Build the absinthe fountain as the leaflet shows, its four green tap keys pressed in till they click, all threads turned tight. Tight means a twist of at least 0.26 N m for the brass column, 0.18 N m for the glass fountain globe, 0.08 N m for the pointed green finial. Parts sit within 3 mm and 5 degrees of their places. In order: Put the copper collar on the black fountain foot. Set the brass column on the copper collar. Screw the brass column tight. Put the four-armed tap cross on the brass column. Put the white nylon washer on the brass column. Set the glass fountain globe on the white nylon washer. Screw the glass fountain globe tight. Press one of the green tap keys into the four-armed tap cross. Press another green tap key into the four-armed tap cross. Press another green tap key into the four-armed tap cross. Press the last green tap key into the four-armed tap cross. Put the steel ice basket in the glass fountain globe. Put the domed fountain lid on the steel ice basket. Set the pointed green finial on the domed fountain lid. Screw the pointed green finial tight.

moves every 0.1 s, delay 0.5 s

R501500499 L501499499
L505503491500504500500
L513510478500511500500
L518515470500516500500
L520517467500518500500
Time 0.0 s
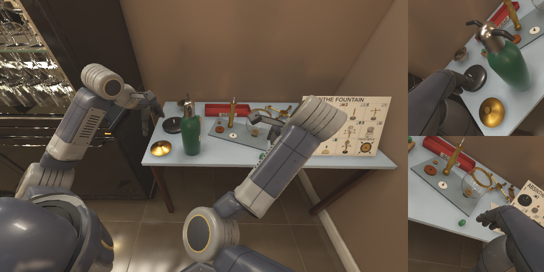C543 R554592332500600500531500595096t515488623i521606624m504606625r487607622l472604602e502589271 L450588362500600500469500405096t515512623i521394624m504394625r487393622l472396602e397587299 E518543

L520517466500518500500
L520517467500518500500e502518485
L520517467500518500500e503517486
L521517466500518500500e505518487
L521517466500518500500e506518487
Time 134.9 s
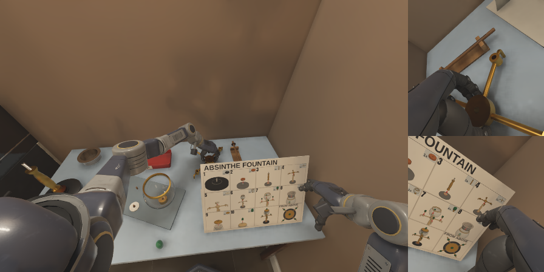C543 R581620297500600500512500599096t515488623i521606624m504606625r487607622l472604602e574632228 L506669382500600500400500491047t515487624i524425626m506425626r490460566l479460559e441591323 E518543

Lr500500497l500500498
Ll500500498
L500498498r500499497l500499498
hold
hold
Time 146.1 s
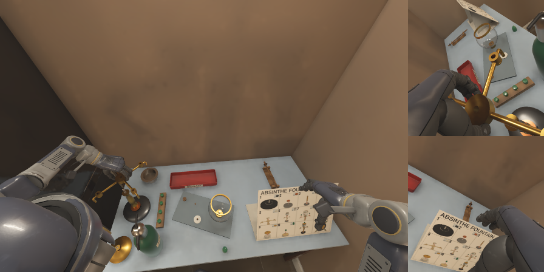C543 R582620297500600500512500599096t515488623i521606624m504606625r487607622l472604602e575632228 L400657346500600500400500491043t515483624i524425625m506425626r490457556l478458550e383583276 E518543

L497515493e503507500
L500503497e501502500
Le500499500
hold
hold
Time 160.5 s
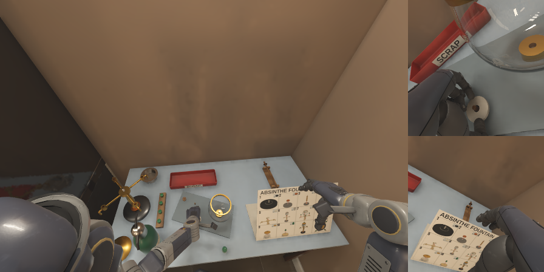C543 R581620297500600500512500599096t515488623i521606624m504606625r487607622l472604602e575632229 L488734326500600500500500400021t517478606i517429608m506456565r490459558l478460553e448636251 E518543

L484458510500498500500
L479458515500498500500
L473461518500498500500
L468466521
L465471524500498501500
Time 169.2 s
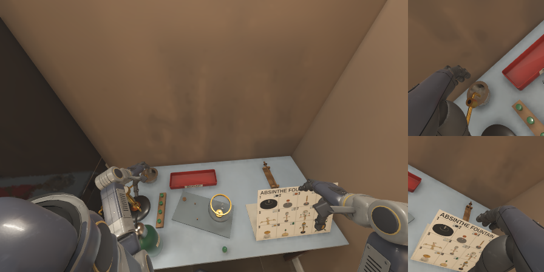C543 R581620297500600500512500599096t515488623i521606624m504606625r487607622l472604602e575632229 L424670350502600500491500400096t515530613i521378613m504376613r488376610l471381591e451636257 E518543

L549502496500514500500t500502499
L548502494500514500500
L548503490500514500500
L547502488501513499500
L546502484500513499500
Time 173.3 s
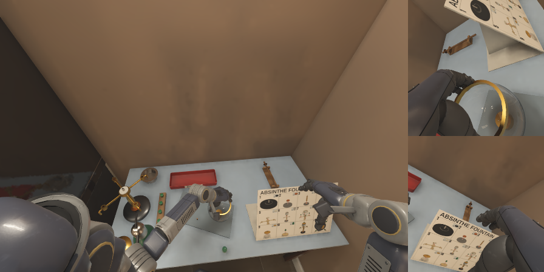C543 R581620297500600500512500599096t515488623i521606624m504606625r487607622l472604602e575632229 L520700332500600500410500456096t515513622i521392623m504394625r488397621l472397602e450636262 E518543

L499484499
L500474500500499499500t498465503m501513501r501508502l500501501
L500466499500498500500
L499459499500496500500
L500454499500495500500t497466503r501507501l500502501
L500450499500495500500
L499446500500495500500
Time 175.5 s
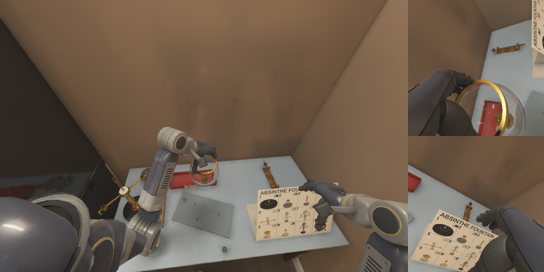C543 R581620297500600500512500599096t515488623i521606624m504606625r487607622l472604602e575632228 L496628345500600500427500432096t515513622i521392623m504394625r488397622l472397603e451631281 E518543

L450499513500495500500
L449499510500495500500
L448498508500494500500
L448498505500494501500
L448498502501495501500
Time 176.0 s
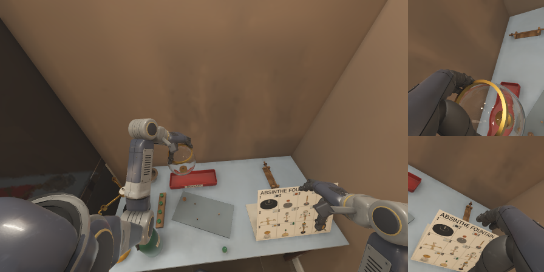C543 R581620297500600500512500599096t515488623i521606624m504606625r487607622l472604602e575632228 L470627358500600500435500424096t515513622i521392623m504394625r488397622l472397603e446629285 E518543

L448499498501495500500
L448498495500494500500e481494501
L449498494500494501500
L449499493500494501500t499468503i498522505m501514501r500508502
L449500492500495500500
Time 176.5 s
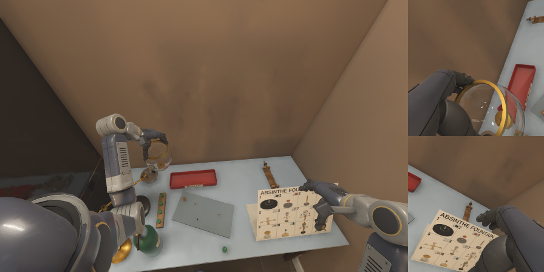C543 R581620297500600500512500599096t515488623i521606624m504606625r487607622l472604602e575632228 L441628364500600499443499418096t514513622i521392623m504394625r488397622l472397603e439626289 E518543

L450500492500495500500
L455501493500495501500
L462503494500496501500
L472508495501497501500
L483512496501497501500
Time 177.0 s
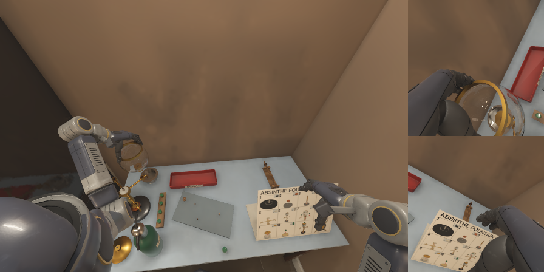C543 R581620297500600500512500599096t515488623i521606624m504606625r487607622l472604602e575632228 L414628362500600499452500412096t514513622i521392623m504394625r488397622l472397603e429623290 E518543

L493508497
L500501498500500500500
hold
hold
hold
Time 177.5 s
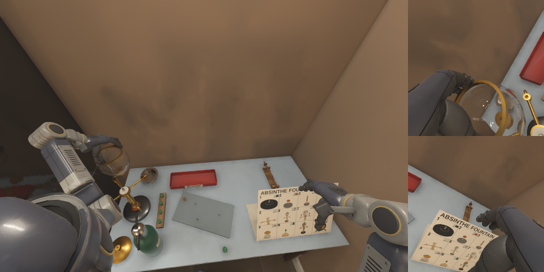C543 R581620297500600500512500599096t515488623i521606624m504606625r487607622l472604602e575632228 L390632360500600500459500409096t514513622i521392623m504394625r488397622l472397603e421620290 E518543

hold
L501496498
hold
hold
L502497498
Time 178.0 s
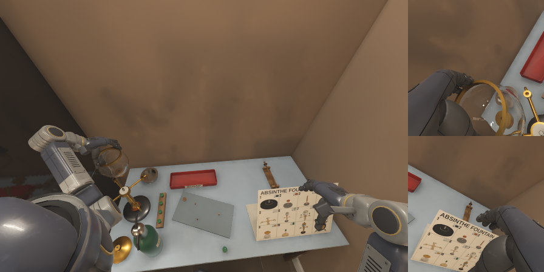C543 R581620297500600500512500599096t515488623i521606624m504606625r487607622l472604602e575632228 L389634359500600499460500408096t515513622i521392623m504394625r488397622l472397603e421620289 E518543

hold
Lt498469504m501514502r501507501
L505500489
L512504473500500501500
L518506461
L519506458500500501500t499467504i498519505m501512501
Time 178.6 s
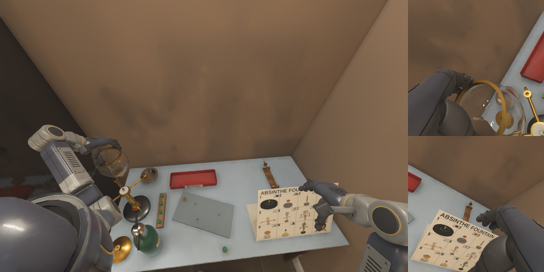C543 R581620297500600500512500599096t515488623i521606624m504606625r487607622l472604602e575632228 L389634359500600500460500408096t515513622i521392623m504394625r488397622l472397603e421620289 E518543

L515503468
L507500485
L501499496499500500500
hold
hold
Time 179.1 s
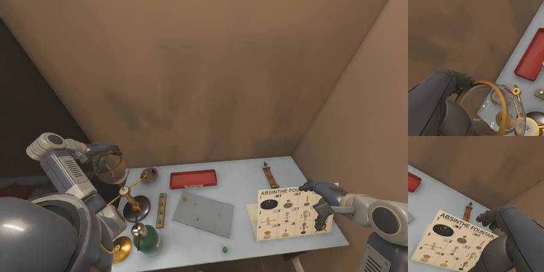C544 R581620297500600500512500599096t515488623i521606624m504606625r487607622l472604602e575632228 L394636349499600500460499408096t514515622i521393624m504395626r488398622l472397603e426626282 E518543

Lt500468504i498521505
L502498498
L504500499
L505502500
L503502500
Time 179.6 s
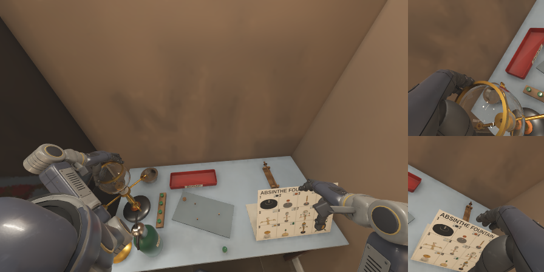C543 R581620297500600500512500599096t515488623i521606624m504606625r487607622l472604602e575632228 L397638342498600499460498408096t514514622i521392623m504395626r488398622l472397603e430629277 E518543

L502502500
L501502499
L500502498
L500502498
L500502498500500500500
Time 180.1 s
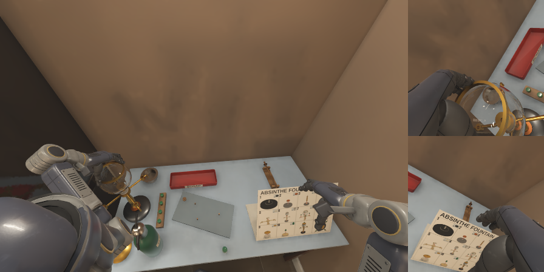C543 R581620297500600500512500599096t515488623i521606624m504606625r487607622l472604602e575632228 L398639342499600499460498408096t515514622i521393624m504395626r488398622l472397603e431629277 E518543

hold
hold
L500498499
L500494498
L500494498
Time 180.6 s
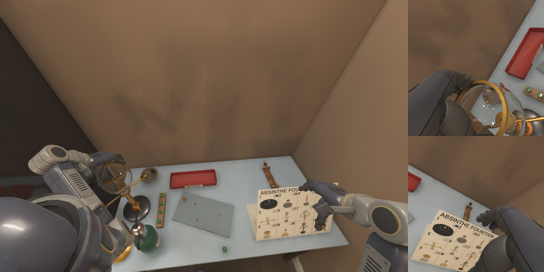C543 R581620297500600500512500599096t515488623i521606624m504606625r487607622l472604602e575632229 L398639343498600499460498408096t515514622i521392623m504395626r488398622l472397603e431630277 E518543

hold
hold
L499496499
L498497499
L498498499
hold
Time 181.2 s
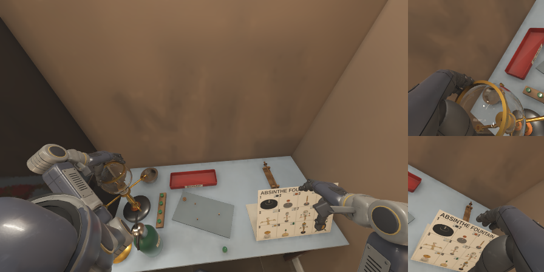C543 R581620297500600500512500599096t515488623i521606624m504606625r487607622l472604602e575632228 L399639342498600499460498408096t515514622i521393624m504395626r488398622l472397603e431629277 E518543

hold
hold
L501498498
L501500498
L501501498
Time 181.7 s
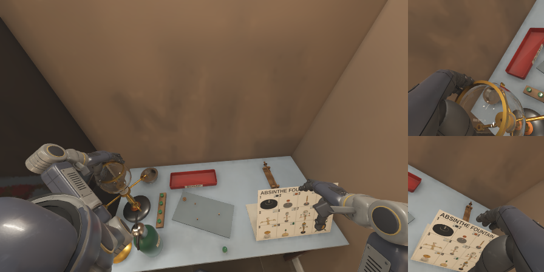C543 R581620297500600500512500599096t515488623i521606624m504606625r487607622l472604602e575632228 L398638342498600499460498408096t515514622i521393624m504395626r488398622l472397603e430629277 E518543

L501501498
L501500499
L501499500
hold
L500497499
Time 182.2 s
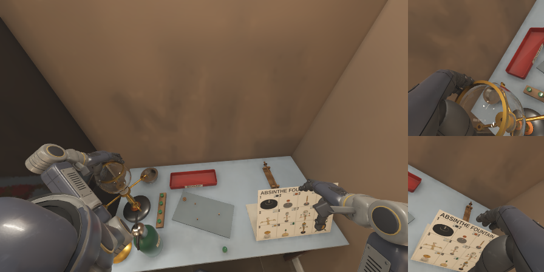C543 R581620297500600500512500599096t515488623i521606624m504606625r487607622l472604602e575632228 L397639342498600499460498408096t515514622i521393624m504395626r488398622l472397603e430629277 E518543

L499497498
hold
hold
L501498497
hold
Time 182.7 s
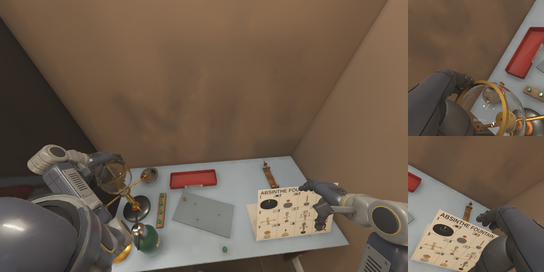C543 R581620297500600500512500599096t515488623i521606624m504606625r487607622l472604602e575632228 L398640342498600499460498408096t515514622i521393624m504395626r488398622l472397603e431629277 E518543

hold
L502498498
hold
L502498499
hold
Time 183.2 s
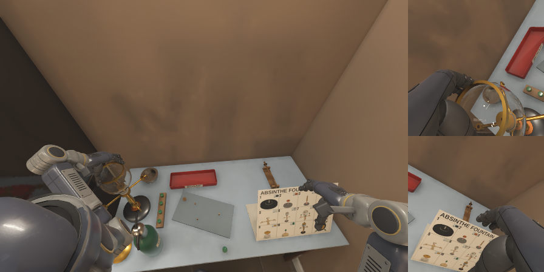C543 R581620297500600500512500599096t515488623i521606624m504606625r487607622l472604602e575632228 L397640342498600499460498408096t515514622i521393623m504395626r488398622l472397603e431629277 E518543

L501498500
hold
hold
L500497499
L500499499
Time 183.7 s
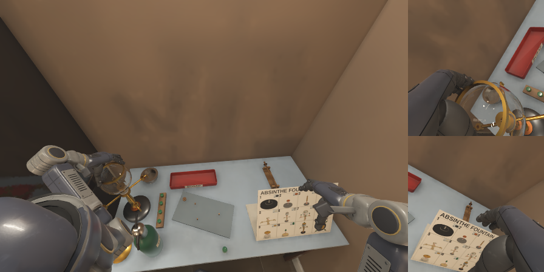C543 R581620297500600500512500599096t515488623i521606624m504606625r487607622l472604602e575632228 L398640342498600499460498408096t515514622i521393624m504395626r488398622l472397603e431630277 E518543

L500501498t498469504i499520505r500507501
hold
hold
hold
L501500498
L501502498
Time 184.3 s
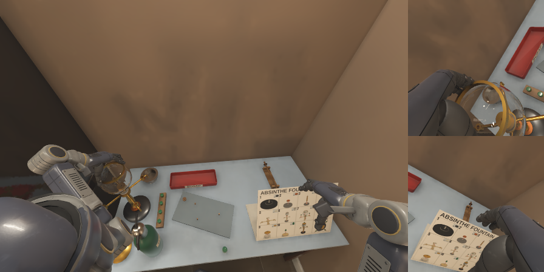C543 R581620297500600500512500599096t515488623i521606624m504606625r487607622l472604602e575632228 L398640342498600499460498408096t515514622i521393624m504395626r488398622l472397603e431629277 E518543

L501503498
L501502498500502500500
L500501498501514500500
L501500498500528500500
L501499498500533501500
L501500498500533501500
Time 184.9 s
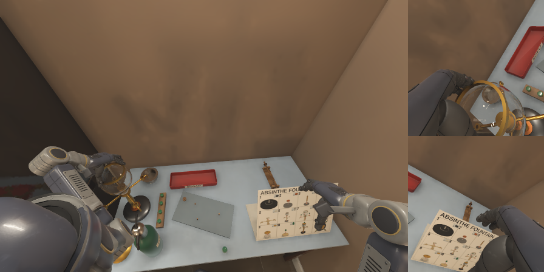C543 R581620297500600500512500599096t515488623i521606624m504606625r487607622l472604602e575632228 L398641342498600499460498408096t515514622i521392623m504395626r488398622l472397603e431630276 E518543

L501499499500532500500e474486505
L501499499500530500500e465484494
L501499498500530500500e460480489
L501499498500532500500e459475492
L501500498500533500500e462470497
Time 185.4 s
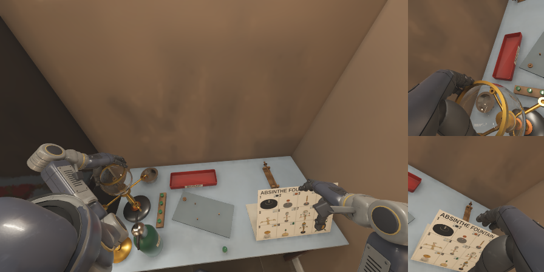C543 R581620297500600500512500599096t515488623i521606624m504606625r487607622l472604602e575632229 L397642342498600500431499427096t514514622i521393624m504395626r488398622l472397603e426627280 E518543

L501500498500533500500e466467502
L501500498500533500500e471465506
L500500498500533500500e477464511
L500500498501533500500e482463514
L500500498501534500500e487465516
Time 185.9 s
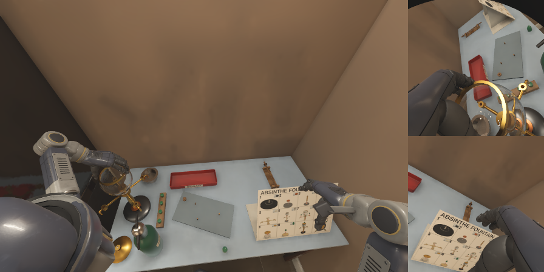C543 R582620297500600500512500599096t515488623i521606624m504606625r487607622l472604602e575632229 L397642342498600501402499480096t515514622i521393624m504395626r488398622l472397603e407616279 E518543

L500500498500534500500t497469504m501512501r502507501e492467519
L500500498500533501500e496471519
L500500498500523500500
L500500498500509500500
Le500497501
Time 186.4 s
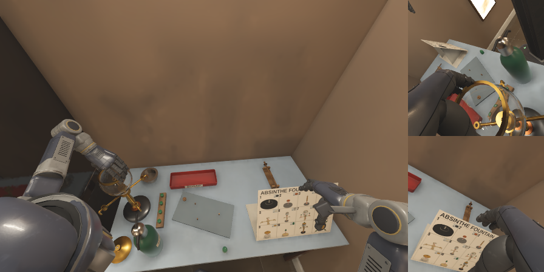C543 R582620297500600500512500599096t515488623i521606624m504606625r487607622l472604602e575632228 L396642341499600502407499537096t515514622i521393624m504395626r488398622l472397603e392596283 E518543

hold
hold
L501501498t499473505i498517505m501511501r501507501
Lt500488503i499508502m500505500r500503501
Lt500499500i500499500m500499500r500499500
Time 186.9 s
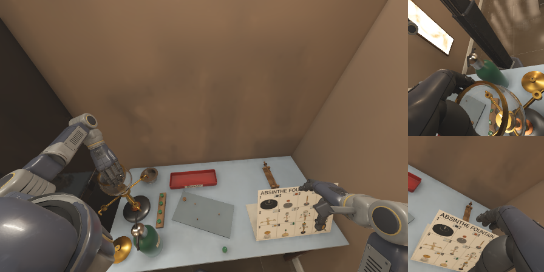C543 R581620297500600500512500599096t515488623i521606624m504606625r487607622l472604602e575632228 L395642341500600502439499579096t514514622i521393624m504395626r488398622l472397603e389585290 E518543

Lt501500500i500497499m500497499r500497500l500498499
Lt500501499i500497498m500496498r500496500l500497498
Lt501502499i500494496m500496497r500496499l500495497
Lt500507496i500491494m500491494r500490495l500493495
Li500489492m500493496l500494496
Lt499503498i501489492r500493496l500496497
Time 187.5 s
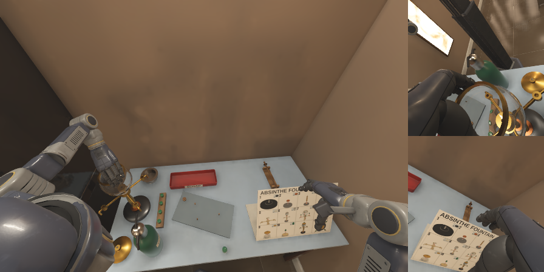C543 R581620297500600500512500599096t515488623i521606624m504606625r487607622l472604602e575632228 L395643341500600501439499579096t513517621i521392623m504395626r488398622l472397603e389584290 E518543

Li501498498
Lt500498500i500504502l500499499
Lt501498500i500506504r500499500
Lt502499500
Lt502500500
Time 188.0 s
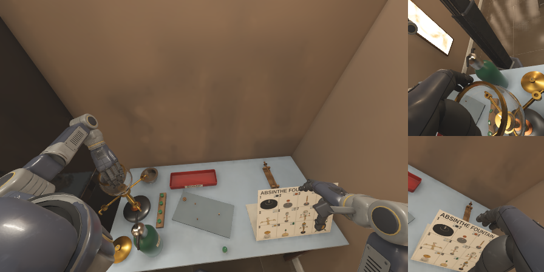C543 R581620297500600500512500599096t515488623i521606624m504606625r487607622l472604602e575632228 L396643341500600502439499579096t513522618i521386621m504387621r488389619l472390598e390584290 E518543

Le499496501
hold
Le499494501
L501499499
L501499500498500500500e502493507
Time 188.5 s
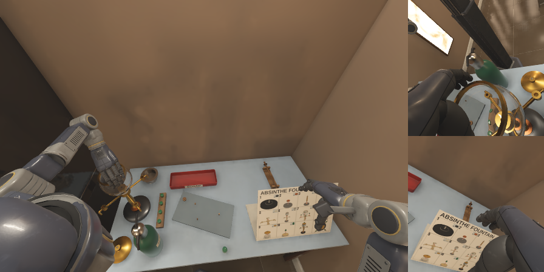C543 R581620297500600500512500599096t515488623i521606624m504606625r487607622l472604602e575632228 L396643341500600502438499579096t514521618i521384619m504385620r488384617l472389598e389584290 E518543

L502499500498485500500e498494500
L502499500500465500500
L501499498500454500500e488511468
L501499496500451500500
L501498497500451500500
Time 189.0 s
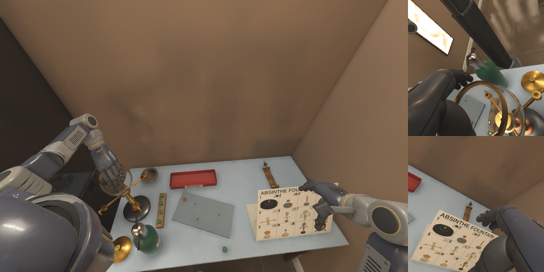C543 R581620297500600500512500599096t515488623i521606624m504606625r487607622l472604602e575632228 L396643341500600502438499579096t515521618i521385619m504385620r488384617l472390598e389582290 E518543

L502498498501451500500
L503499499501452500500
L503499499500452500500e504519454
L502499499500459499500
L502499500501471499500e512522476
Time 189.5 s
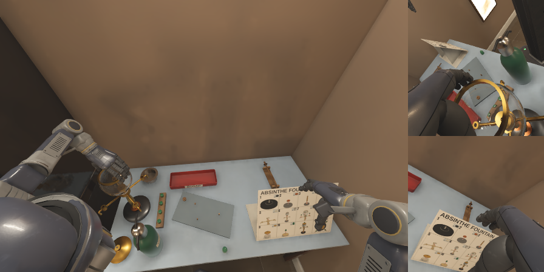C543 R581620297500600500512500599096t515488623i521606624m504606625r487607622l472604602e575632228 L396643341499600499404500527096t515521618i521385619m504385620r488384617l472390598e384585279 E518543

L502499500501477500500e527541490
L501499499500478500500e536549498
L501500499499474500500e540546501
L501500499499464501500e549546503
L501499500500455501500e559545508
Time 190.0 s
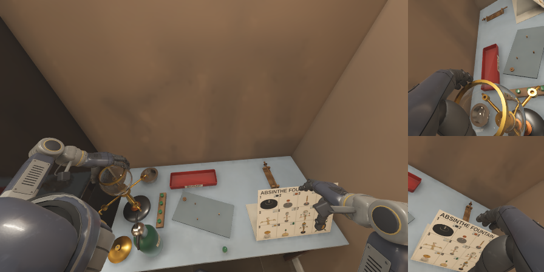C543 R582620297500600500512500599096t515488623i521606624m504606625r487607622l472604602e575632229 L397643342500600500419500442096t515521618i521385619m504385620r488384617l472390598e385596254 E518543

L501498500500452500500e563538514
L501499500500451500500e559528518
L501500499499451501500e547517515
L500501499499452501500
L499500500499452501500
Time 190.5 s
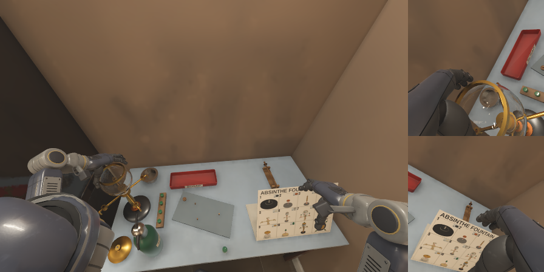C543 R582620297500600500512500599096t515488623i521606624m504606625r487607622l472604602e575632229 L397643342500600500460500408096t515521618i521385619m504385620r488384617l472390598e405620252 E518543

L499499501500452501500
L499499501500452501500
L499499501500459501500
L500498501500478501500
hold
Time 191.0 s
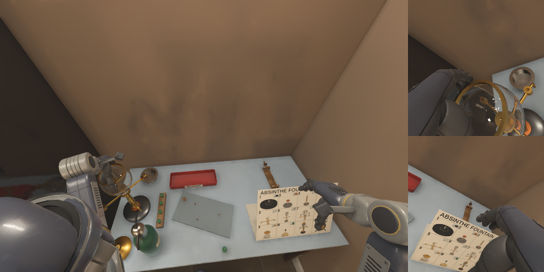C543 R581620297500600500512500599096t515488623i521606624m504606625r487607622l472604602e575632229 L397643343501600500551499414096t515521618i521385619m504385620r488384617l472390598e432633259 E518543

hold
hold
hold
hold
L500501500
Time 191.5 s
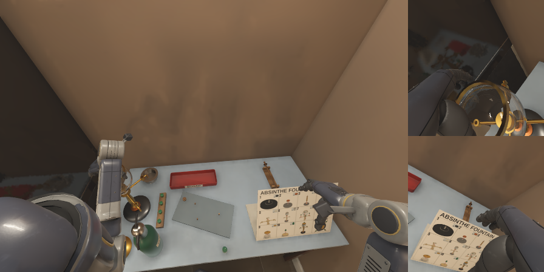C543 R581620297500600500512500599096t515488623i521606624m504606625r487607622l472604602e575632228 L396643343500600500596500472096t515521618i521385619m504385620r488384617l472390598e430632268 E518543

hold
hold
L500499499
hold
Lt500498501i500505502m500503501r500504502l499503503
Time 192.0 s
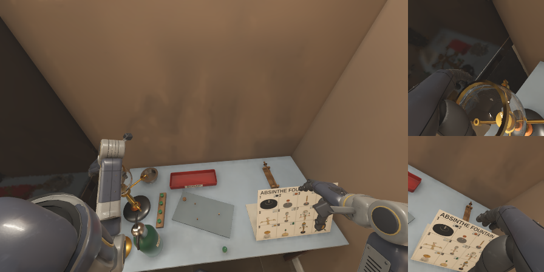C543 R581620297500600500512500599096t515488623i521606624m504606625r487607622l472604602e575632229 L396643343500600500596500472096t515521618i521385619m504385620r488384617l472390598e430632268 E518543

Lt500495503i500507504m500505503r500506503l500509506
Lr500506503
Lt500497502i500505503m500504503r500505503l500505503
Lt500496503i500502501m500505503r500504502l500503502
Lt500496502m500505502r500505501l500504502
Lt500498501m500506501r499505500l500504502
Lt500499499m500505500r499506500
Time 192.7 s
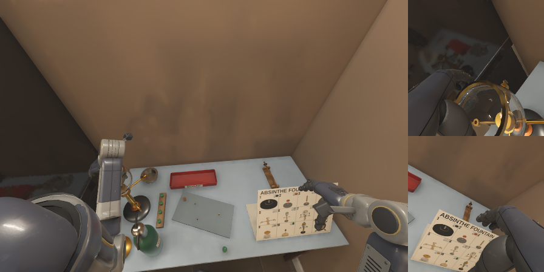C543 R581620297500600500512500599096t515488623i521606624m504606625r487607622l472604602e575632228 L396643343500600500596500472096t515520619i521389621m504387621r488387618l472393601e430632268 E518543

Lt500486505i500509503m500502501r500503500l500498499
Lt500472507i499515505m500505501
Lt501459506i499521505m500509501
Lt501458506i499521505m500510501
Lr500506501
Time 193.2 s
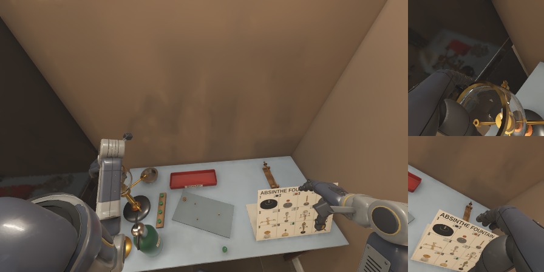C543 R581620297500600500512500599096t515488623i521606624m504606625r487607622l472604602e575632229 L396643343500600500596500472096t515518621i521390623m504394625r488396621l472402606e430632268 E518543

Lt501462504i499522505m500512501r500508501
L499502499500501500500t502462505r500507501
L500502499500517500500r500504501
L501502498500536501500t501461505r501502501e510507476
L501502498501546501500
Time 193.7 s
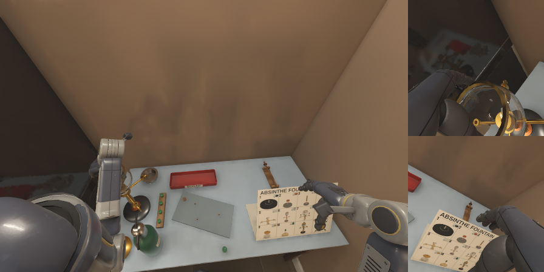C543 R581620297500600500512500599096t515488623i521606624m504606625r487607622l472604602e574632229 L396643344500600500596500472096t514514622i521392623m504394625r488398621l472400605e429631269 E518543

L501502498501549500500t500461505r501505501
L501502498501550500500
L500503498501550501500
L500503497501549500500
L500502497501549500500
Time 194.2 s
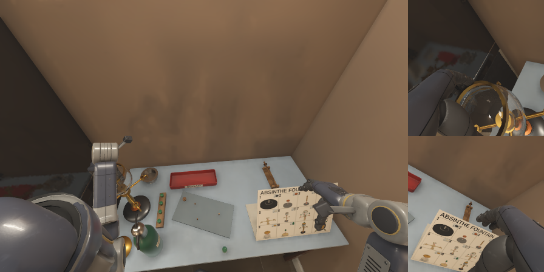C543 R581620297500600500512500599096t515488623i521606624m504606625r487607622l472604602e575632229 L396643343501600499585499447096t515515622i521393624m504394625r487399621l472400605e431633264 E518543

L499502498501549500500
L499502498501550499500
L499502498501550499500
L499502498501549499500
L498502499501549499500e467472520
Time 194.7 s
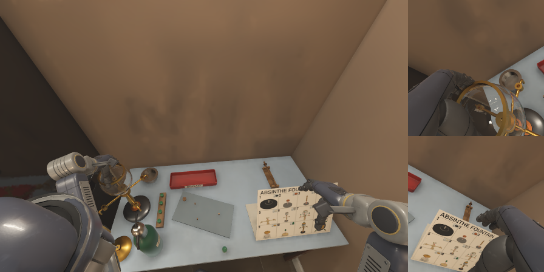C543 R581620297500600500512500599096t515488623i521606624m504606625r487607622l472604602e575632229 L397643343500600499507499400096t515514622i521393624m504394625r487399622l472400605e427632260 E518543

L498502499501549499500t499461505i500520505
L499502499500549499500e470463524
L499502500500550499500e468453522
L499503500501550499500t497462505e472449525
L499503500500549499500e482449529
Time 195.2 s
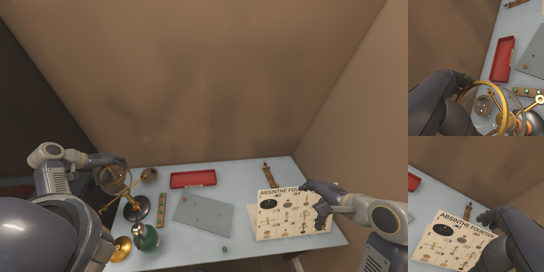C543 R581620297500600500512500599096t515488623i521606624m504606625r487607622l472604602e575632229 L397643342499600499424499436096t515515622i521393624m504395625r488399622l472400605e408621268 E518543

L499502500500549499500e491453532
L499502500500548499500e497456531
L499502500500532499500e500470521
L499502500500512499500
hold
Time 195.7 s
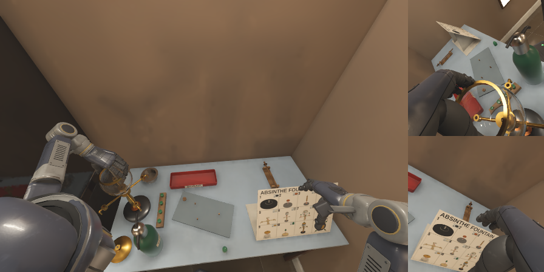C543 R581620297500600500512500599096t515488623i521606624m504606625r487607622l472604602e575632229 L396643342499600500403499525096t516515622i522392623m504395625r488399622l472400605e392598281 E518543

hold
Lt499468505i499518505m500510501
Lt500487504i500507503m500504501r500502500
Lt501501500i501500500m500499500r500499500
Lt500502499i500499499m500498499r500498500l500498499
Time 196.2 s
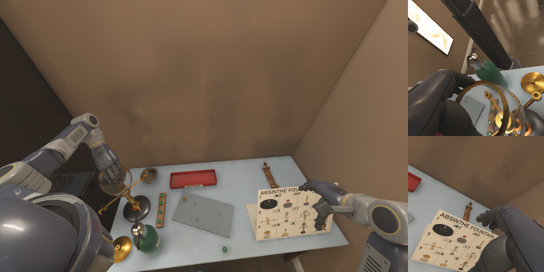C543 R581620297500600500512500599096t515488623i521606624m504606625r487607622l472604602e575632229 L395643342499600500439499579096t515514622i522392623m504394625r488399622l472400605e389580292 E518543

L500502500t500503498i500497498m500497498r500497500l500497499
Lt500504498i500494497m500496498r500496500l500496498
Lt500506496i499492495m500493496r500488495l501493495
Lt500503497i499492494
Li499492493r500492496l500495496
Li500498497l499495497
